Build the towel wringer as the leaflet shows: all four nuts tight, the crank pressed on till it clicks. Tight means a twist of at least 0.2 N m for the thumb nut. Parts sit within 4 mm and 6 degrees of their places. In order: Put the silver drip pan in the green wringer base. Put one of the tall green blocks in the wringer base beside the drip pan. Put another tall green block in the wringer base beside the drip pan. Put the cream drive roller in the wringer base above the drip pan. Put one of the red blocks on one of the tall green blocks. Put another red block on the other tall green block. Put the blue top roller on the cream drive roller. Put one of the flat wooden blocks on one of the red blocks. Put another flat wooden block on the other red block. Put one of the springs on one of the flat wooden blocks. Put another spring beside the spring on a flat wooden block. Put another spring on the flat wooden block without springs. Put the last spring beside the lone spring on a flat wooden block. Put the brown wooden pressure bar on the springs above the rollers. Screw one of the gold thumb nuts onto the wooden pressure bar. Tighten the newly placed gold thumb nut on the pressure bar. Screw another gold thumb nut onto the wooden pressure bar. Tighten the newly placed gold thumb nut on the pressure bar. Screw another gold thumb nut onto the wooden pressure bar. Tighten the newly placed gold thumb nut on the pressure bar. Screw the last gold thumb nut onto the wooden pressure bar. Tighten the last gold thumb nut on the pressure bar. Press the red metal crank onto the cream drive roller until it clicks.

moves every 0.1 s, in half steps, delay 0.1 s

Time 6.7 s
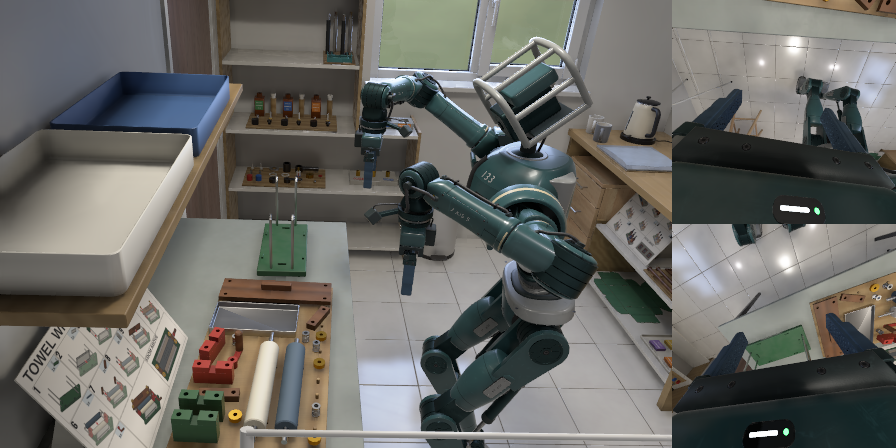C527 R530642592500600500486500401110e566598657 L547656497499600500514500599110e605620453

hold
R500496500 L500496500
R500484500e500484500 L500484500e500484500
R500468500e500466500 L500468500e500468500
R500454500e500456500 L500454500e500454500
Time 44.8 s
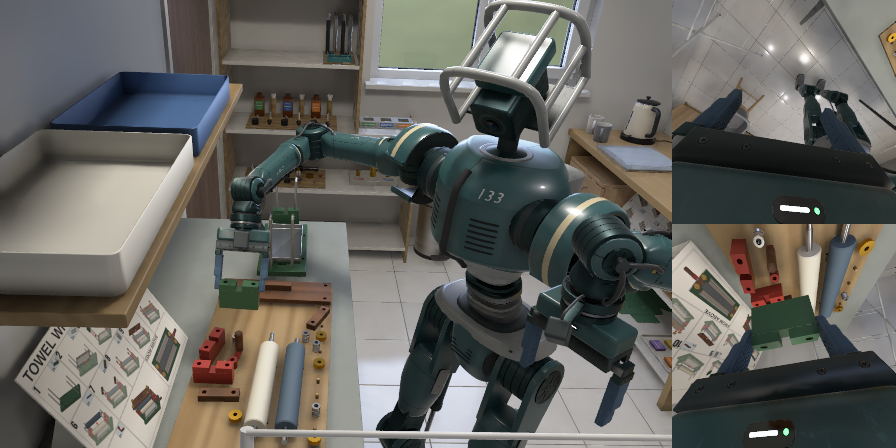C527 R459672505498583444600502499084e493621600 L584629390500600500447500585110e657594394

R522468613
R521466610
R521466610497498501500
R519466611
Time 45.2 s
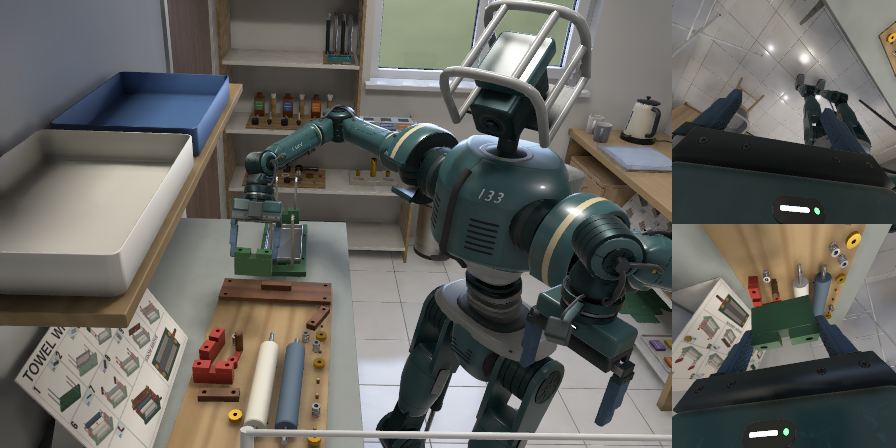C527 R464666529498582444600502499084e509614617 L584628390500600499447500585110e657594394

R519464611500498500500e584476542
R517464610
R517464610501498498500
R516468612501496498500
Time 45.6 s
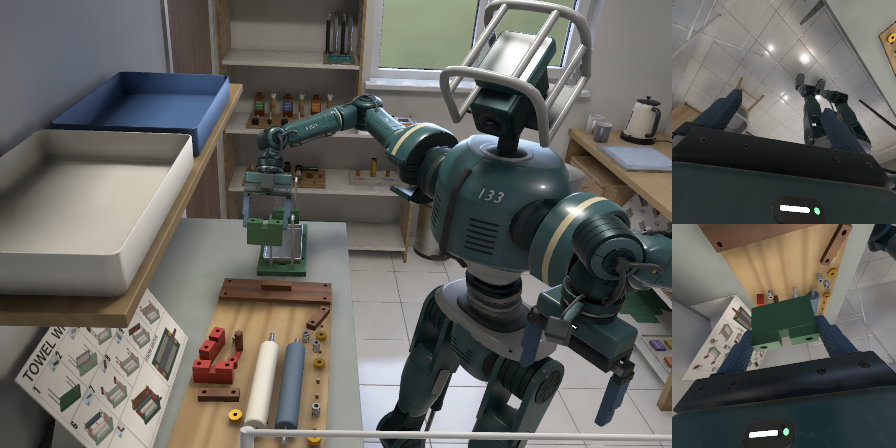C527 R468659552499582443600502500084e527608626 L584628390500600499447500585110e657593394

R515470614501496498500
R517476615503498499500e552498510
R516484612503498499500
R514498602503498499500
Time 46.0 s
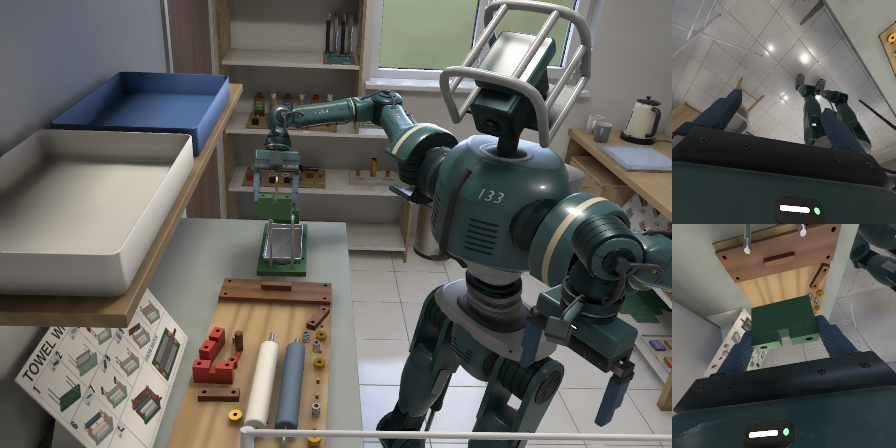C527 R471654576501583445600500502084e541605629 L584629390500600499447500585110e657594394

R512506586503498499500
R508506552
R503500519
R499498502
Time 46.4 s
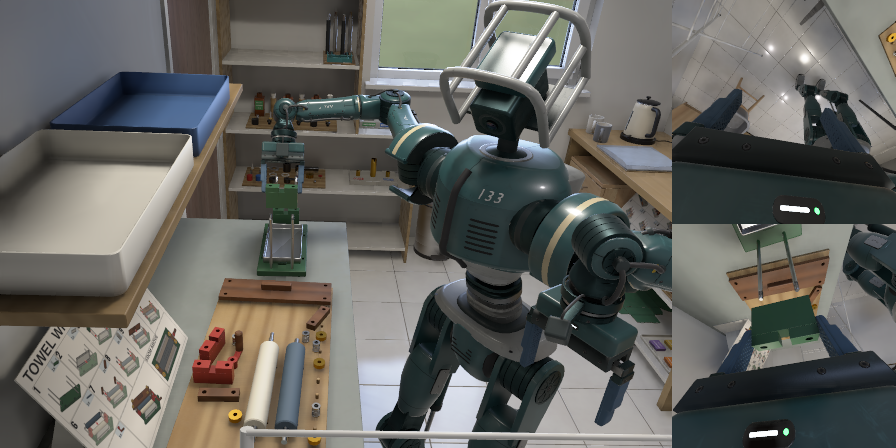C527 R473654590502584446600500504084e546605630 L584628390500600499447500585110e657594394

hold
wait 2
R498498499
hold
hold
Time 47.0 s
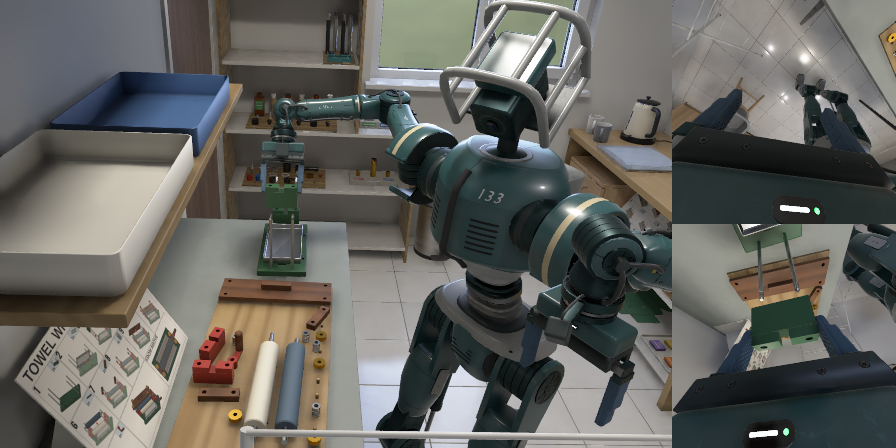C527 R473654590502584446600500504084e546605630 L584628390500600499447500585110e657594394

hold
R500510500
R500520500
R500524500
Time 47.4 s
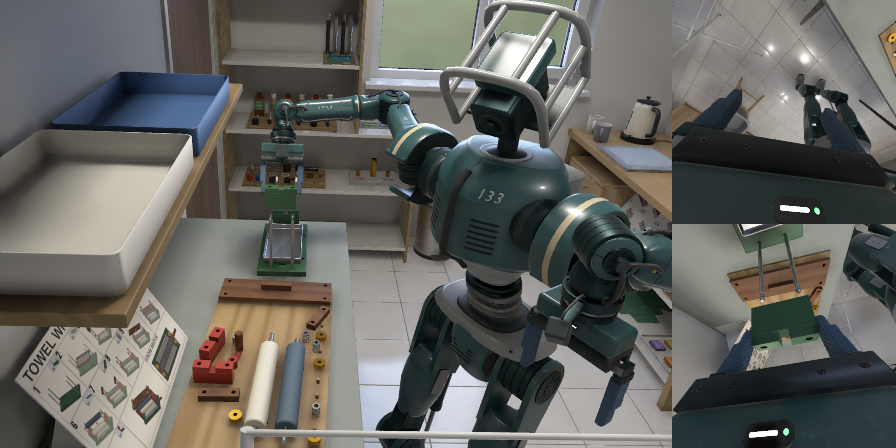C527 R473656590502584446600500504084e546605630 L584629390500600499447500585110e657594394

R500520500
R500516500
R500514500
R502516501
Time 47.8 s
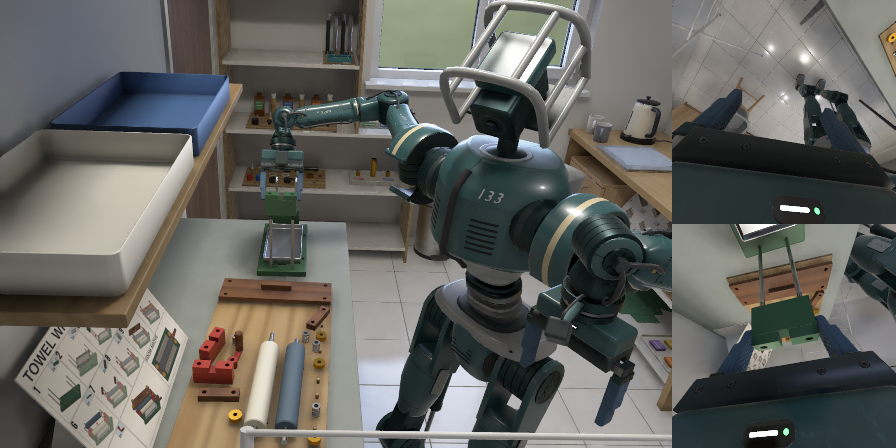C527 R473660590502584446600500504084e545605630 L584628390500600499447500585110e657594394

R500520500
R500522500
R500520500e496508500
R500512500e496508500
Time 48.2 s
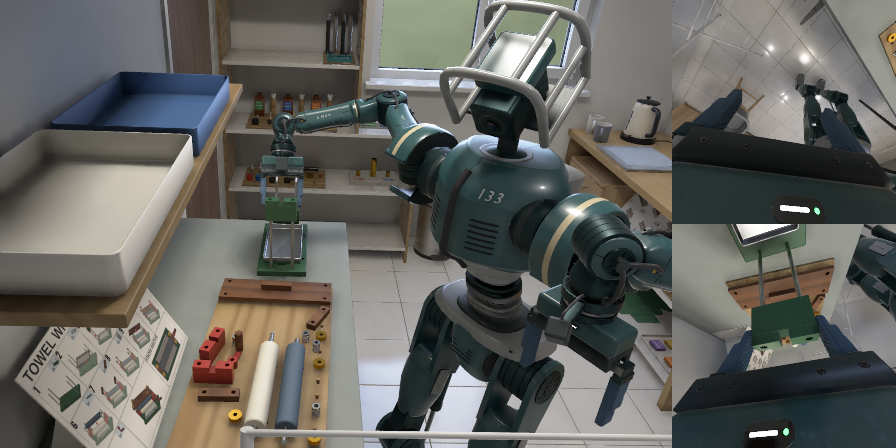C527 R473664590502584445600500504084e545605630 L584628390500600499447500585110e657594394

Re502504501
hold
hold
R499502502
R499496502
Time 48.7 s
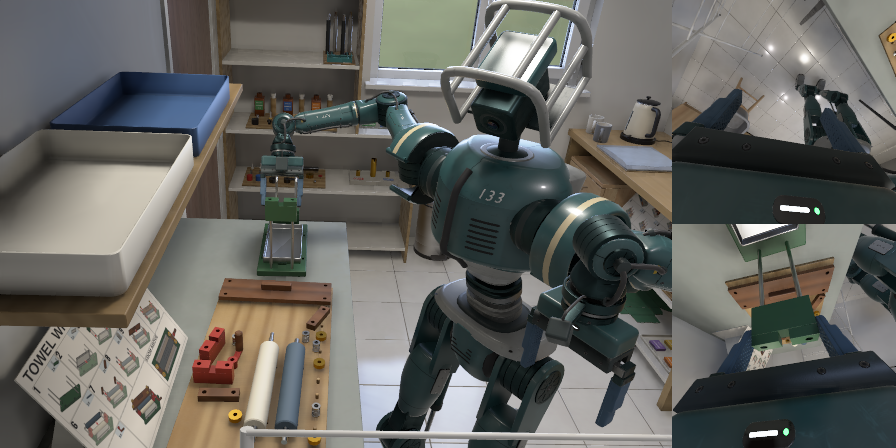C527 R473664590502584445600499504084e545606630 L585629390500600499447500585110e657594394

R499494502
R499496502
R499504502500500500500
R499512502
